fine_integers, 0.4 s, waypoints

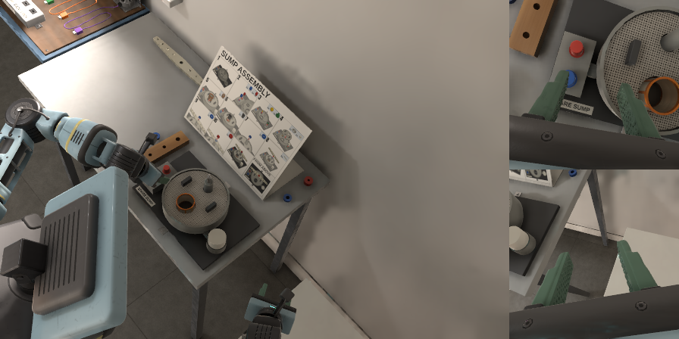R 562 -325 1037, 67 37 -64, 49 -87 1, 52. L 560 174 975, 50 5 -87, 9 -100 0, 56. Base. Camera 142 -494 2271, 43 33 -84, 74 -66 12
56187,-32534,103723,-25831,-6851,-12061,5181,55952,17425,97549,-30069,-1382,-8088,5618,0,0,0

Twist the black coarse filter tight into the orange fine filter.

56180,-32529,103746,-25835,-6851,-12061,5181,53881,25013,97263,-28596,-9435,-4430,3558,0,14,0
